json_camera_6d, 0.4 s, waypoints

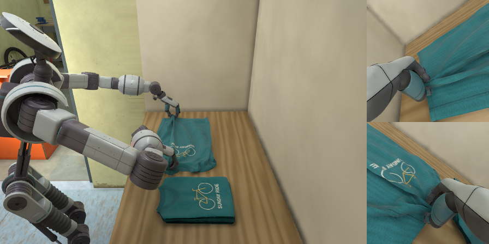R -95 248 1573, 1 87 49, 100 -2 1, 24, tips 22 40 151, 30 82 154, 6 86 153. L -82 -39 2079, 1 88 48, -100 2 -1, 2, tips 24 -51 151, 31 -74 155, 6 -73 154. Base. Camera 994, -1 -88 -48
{"right": {"position": [-0.095, 0.248, 1.573], "rotation": [-0.023, -0.488, 0.872, 1.000, -0.023, 0.014], "gripper": 0.024, "thumb": [0.022, 0.040, 0.151], "index": [0.030, 0.082, 0.154], "middle": [0.006, 0.086, 0.153]}, "left": {"position": [-0.082, -0.039, 2.079], "rotation": [0.018, 0.477, -0.879, -1.000, 0.015, -0.012], "gripper": 0.002, "thumb": [0.024, -0.051, 0.151], "index": [0.031, -0.074, 0.155], "middle": [0.006, -0.073, 0.154]}, "base": [0.000, 0.000, 0.000]}

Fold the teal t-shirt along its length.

{"right": {"position": [-0.096, 0.249, 1.573], "rotation": [-0.023, -0.488, 0.872, 1.000, -0.022, 0.015], "gripper": 0.000, "thumb": [0.024, 0.062, 0.145], "index": [0.030, 0.067, 0.149], "middle": [0.006, 0.075, 0.151]}, "left": {"position": [-0.082, -0.039, 2.079], "rotation": [0.018, 0.477, -0.879, -1.000, 0.015, -0.012], "gripper": 0.000, "thumb": [0.025, -0.072, 0.142], "index": [0.030, -0.054, 0.146], "middle": [0.006, -0.063, 0.150]}, "base": [0.000, 0.000, 0.000]}
